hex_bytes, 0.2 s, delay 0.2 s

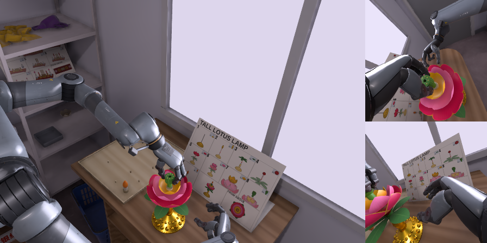R 121 901 647, -62 43 65, 69 -10 72, 50, tips 16 13 123, 27 81 124, 6 80 125, -13 40 67. L -7 791 716, -1 100 1, -94 -1 34, 26, tips 16 -24 123, 25 -68 125, 6 -67 125, -14 -42 56. Base. Camera 1034, 3 60 80, 100 -5 0

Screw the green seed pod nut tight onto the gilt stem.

7A474093A7EE7DD7EB7618008008008008008008008008008008008008007FF8007F88054C9AF58008108048017EA8038007EC802800800800800800800
